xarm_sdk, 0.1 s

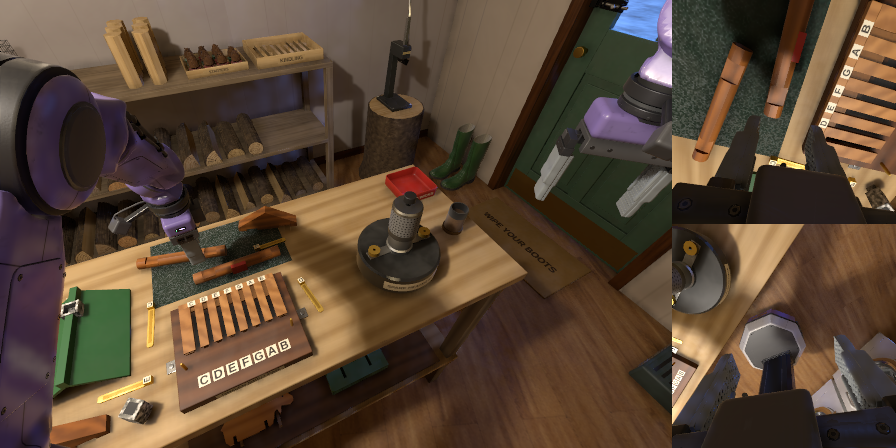R 481 -301 1208, 0 0 -100, -22 -97 0, 94. L 513 349 973, -1 0 -100, -82 -58 0, 46. Base. Camera 130 7 1489, 68 7 -73, 10 -100 0
right.set_servo_cartesian([480.6, -300.5, 1207.9, -179.9, 0.1, -12.9])
right.set_gripper_position(850)
left.set_servo_cartesian([512.7, 348.8, 973.5, 179.8, 0.3, -54.8])
left.set_gripper_position(413)
base.move(0.0, 0.0, 0.0)

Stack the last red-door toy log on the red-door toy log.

right.set_servo_cartesian([480.4, -300.2, 1208.0, -179.9, 0.1, -12.9])
left.set_servo_cartesian([536.3, 329.1, 966.9, 180.3, 0.2, -59.7])
